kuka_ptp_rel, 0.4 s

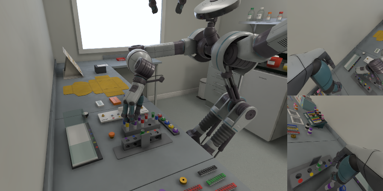R joints 111 8 -89 100 52 -63 51, 638 313 114, 5 5 -100, 66 75 7, 20, tips 22 38 153, 34 78 155, 9 79 154. L joints 39 117 26 108 113 -80 29, 534 427 583, 0 0 -100, -100 0 0, 36, tips 21 -19 153, 22 -97 154, 8 -54 93. Torso joints 428. Base. Camera 704 1020 544, -15 -90 -40, -99 16 1

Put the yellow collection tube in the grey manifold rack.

R: PTP_REL {A1 1.04, A2 3.31, A3 -0.43, A4 -3.42, A5 13.16, A6 8.54, A7 -21.47}
R: GRIP(19.9)
L: PTP_REL {A1 0.06, A2 0.01, A3 0.03, A4 -0.07, A5 0.04, A6 -0.05, A7 -0.04}
L: GRIP(36.6)
